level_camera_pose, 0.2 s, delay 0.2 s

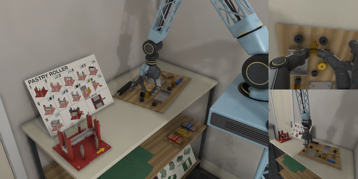R 79 775 1246, -5 100 3, -88 -5 47, 12, tips 0 -19 175, 30 96 176, 0 17 178, -30 101 174. Camera 1707, 0 52 85, 100 1 0
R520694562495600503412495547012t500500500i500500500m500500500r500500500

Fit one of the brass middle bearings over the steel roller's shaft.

R511689552495600502406494533000t500533482i500498501m500450465r500497500
